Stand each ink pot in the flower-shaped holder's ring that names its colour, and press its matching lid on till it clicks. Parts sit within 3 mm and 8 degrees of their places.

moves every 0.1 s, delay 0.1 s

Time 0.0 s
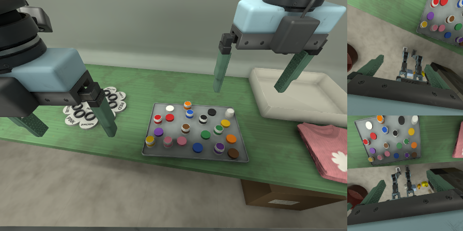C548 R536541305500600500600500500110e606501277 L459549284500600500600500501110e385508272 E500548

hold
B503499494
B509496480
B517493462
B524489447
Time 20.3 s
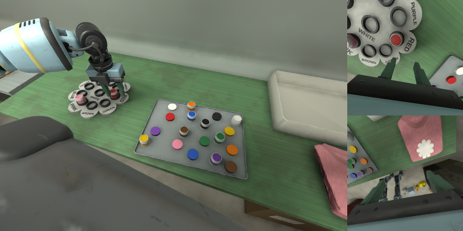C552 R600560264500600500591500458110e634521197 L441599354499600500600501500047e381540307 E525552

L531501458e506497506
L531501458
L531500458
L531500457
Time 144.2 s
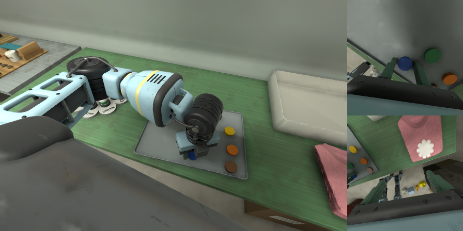C552 R600560264500600500591500458110e634521197 L516614297499600500597500526047e446558328 E525552

L500500500500500500483
hold
hold
hold
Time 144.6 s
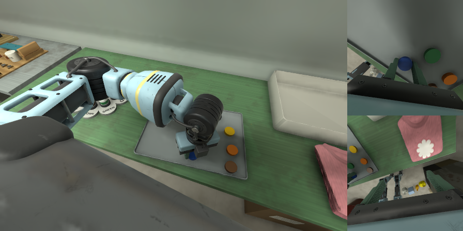C552 R600560264500600500591500458110e634521197 L516614297499600500597500526036e446558328 E525552

L500497500
L500492500500500500493
L496487503500500500504
L490483507
L479484512
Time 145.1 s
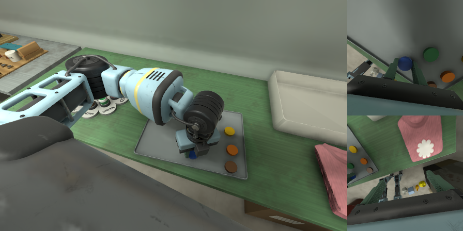C552 R600560264500600500591500458110e634521197 L515611298499600500597500526036e445556328 E525552

L468490518e462489502
L460495524e451490499
L456497526
L455497527
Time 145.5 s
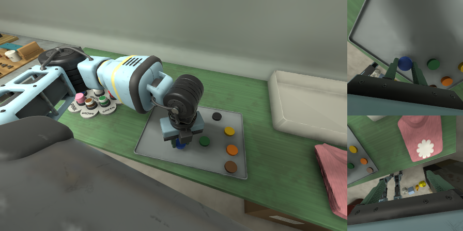C552 R600560264500600500591500458110e634521197 L503607305500600500597500526036e430552329 E525552

L455497527
L454496527
L454497526
L455497527
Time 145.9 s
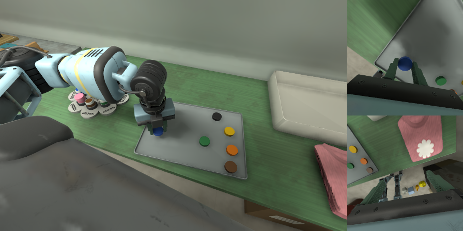C552 R600560264500600500591500458110e634521197 L483605317500600500597500526036e407550323 E525552

L455497527e458491477
L455497527e462491476
L455496527e467492476
L455496527
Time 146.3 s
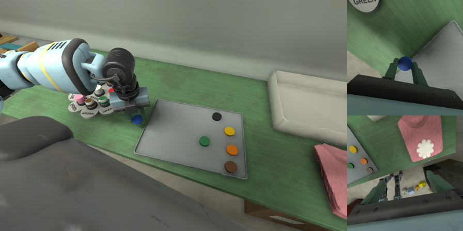C552 R600560264500600500591500458110e634521197 L464604328500600500597500526036e389546313 E525552

L455496527
L454497527
L456497527
L455497527
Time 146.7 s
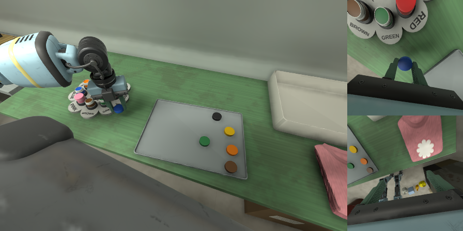C552 R600560264500600500591500458110e634521197 L447602338500600500597500526036e377544303 E525552

L454496527
L454497527
L455497527
L455497527
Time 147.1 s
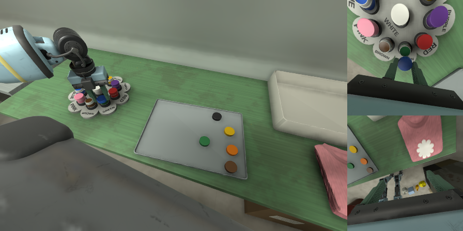C552 R600560264500600500591500458110e634521197 L424601351499600500597501526036e371543296 E525552

L455497528
L457498526
L460499524
L467501520
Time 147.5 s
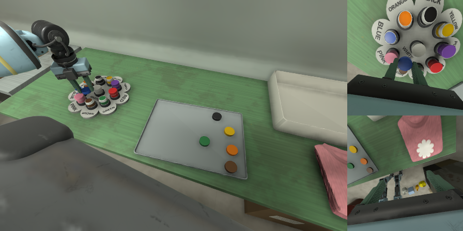C552 R600560264500600500591500458110e634521197 L405600362499600499597501526036e370543294 E525552

L474504516
L482506511
L489505507
L495502503
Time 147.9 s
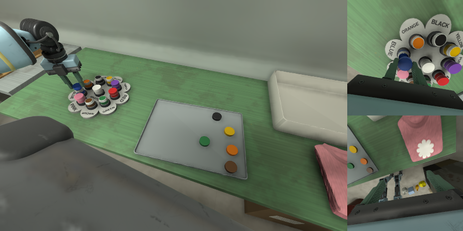C552 R600560264500600500591500458110e634521197 L393601369499600500597501526036e371543296 E525552

hold
L500500500
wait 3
L501503500
L501505501
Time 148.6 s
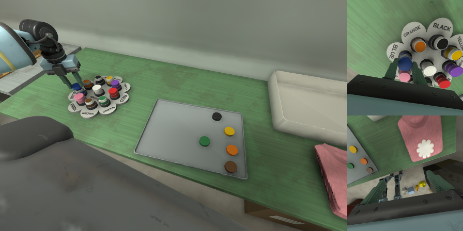C552 R600560264500600500591500458110e634521197 L392602370499600500597501526036e371543296 E525552

L500507501
L500509500
L500511500
L500511500e500498501
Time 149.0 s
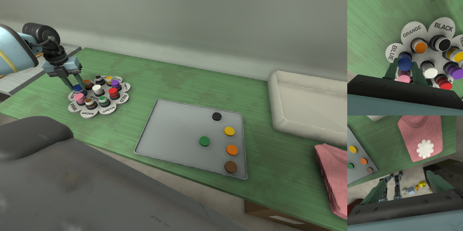C552 R600560264500600500591500458110e634521197 L392604370499600500597501526036e372544296 E525552

L500512500
L500516500
L500519500499501500500
L500520500
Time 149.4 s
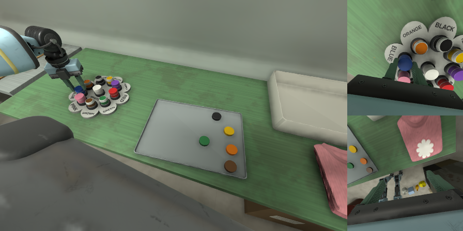C552 R600560265500600500591500458110e634521198 L392606371499600501597501526036e371543297 E525552

L500521500
hold
L500515500
L500509500
L500503500
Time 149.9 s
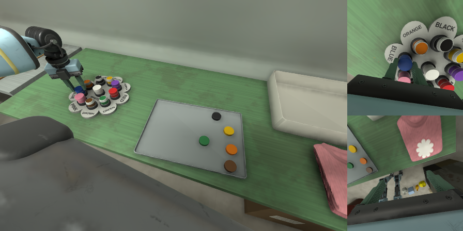C552 R600560264500600500591500458110e634521198 L392606371499600501597501526036e371543297 E525552

L500498500
L500496500
hold
L501497500
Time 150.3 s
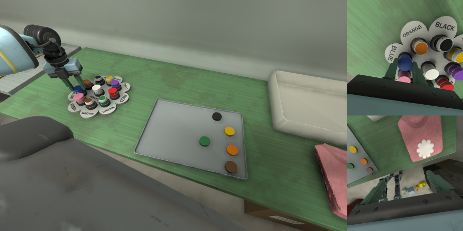C552 R600560264500600500591500458110e634521197 L392605370499600500597501525036e372543296 E525552

hold
L500500501
hold
L500500500
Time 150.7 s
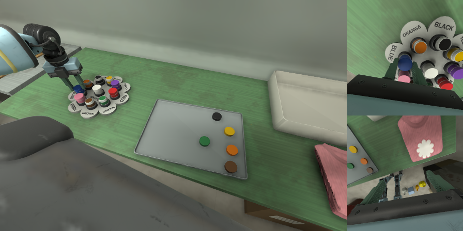C552 R600560264500600500591500458110e634521197 L392605370499600500597501525036e372543296 E525552

hold
L500502500
L500504500
L500505500
L500503500500500500512
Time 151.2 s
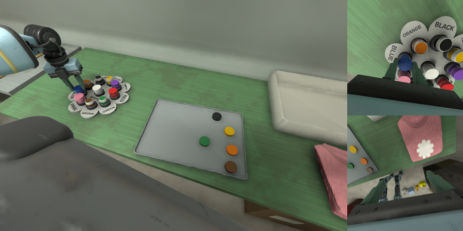C552 R600560264500600500591500458110e634521197 L392606370499600500597501525036e372543296 E525552

L500502500
hold
hold
L500499500
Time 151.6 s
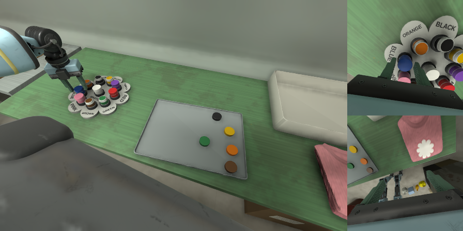C552 R600560264500600500591500458110e634521197 L392606370499600500597501525048e372543296 E525552

L500494500
L502489500
L508485496
L517484492
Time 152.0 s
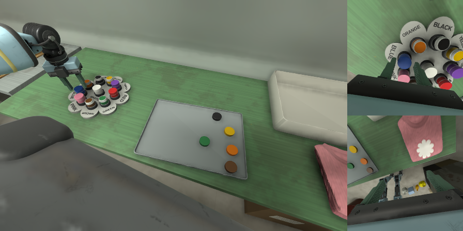C552 R600560264500600500591500458110e634521197 L393603370499600500597501525048e372543296 E525552

L530489487
L540497482
L546503479
L549503478
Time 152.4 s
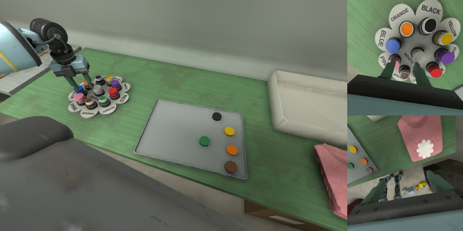C552 R600560264500600500591500458110e634521197 L404600365499600500597501525048e371542296 E525552

L550503477
L551503477
L550503477e512501514
L550503477e515500517
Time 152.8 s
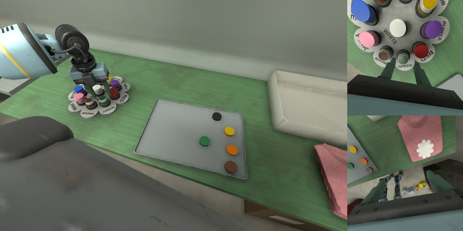C552 R600560264500600500591500458110e634521197 L428601354499600500597501525048e374544299 E525552

L549503478e518501519
L550504477
L549502478
L550503478
